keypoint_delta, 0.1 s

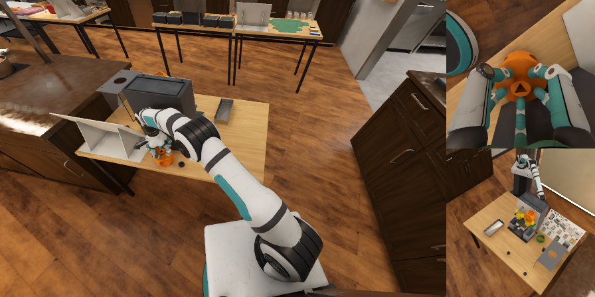R -338 738 564, -1 100 0, 18 0 98, 53, tips 0 -35 146, 33 -11 147, 20 28 147, -20 28 147, -33 -11 146. Base. Head -9 52. Camera 823, 0 78 62, 100 0 0

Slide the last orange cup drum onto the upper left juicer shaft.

R500501500501500504499500495t500503500i496501500m498497500r502497500l503501500 B500500500
